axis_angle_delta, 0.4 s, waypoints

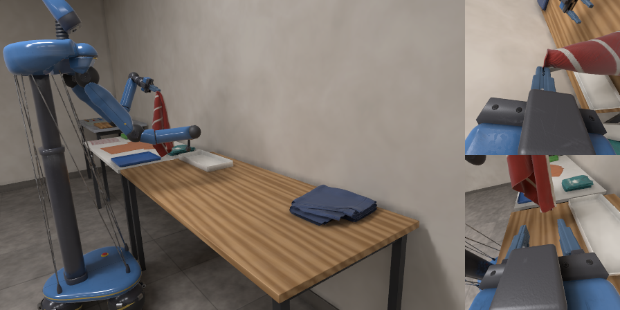R 567 -179 257, 1 97 -26, 100 -1 0, 55. L 567 93 537, 42 -80 -42, -20 37 -91, 2. Base. Camera -268 -2030 628, 53 81 -24, 83 -56 -5

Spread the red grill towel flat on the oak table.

right position: 0.0 0.2 0.2
left position: -0.2 0.1 -0.5; rotation: -0.05 -0.03 -1.00 12.8; gripper: 0.0
base: 0.0 0.0 0.0
